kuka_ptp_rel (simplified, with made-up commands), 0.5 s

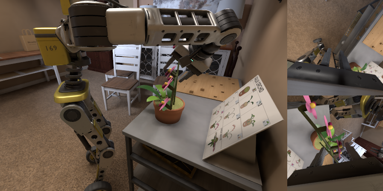R joints 118 75 -119 74 -40 101 134, 390 -402 1089, -15 68 -72, -68 45 58, 64. L joints 130 75 -94 130 -65 105 118, 303 280 1165, 14 0 -99, 86 -50 12, 26. Torso joints 450. Base. Camera 137 -824 1244, 27 84 -46, 95 -30 0

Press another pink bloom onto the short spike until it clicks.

R: PTP_REL {A1 -1.81, A2 -9.07, A3 2.27, A4 -8.68, A5 3.15, A6 2.11, A7 1.32}
L: PTP_REL {A1 0.04, A2 -0.05, A3 0.03, A4 0.03, A5 0.06, A6 0.02, A7 0.08}
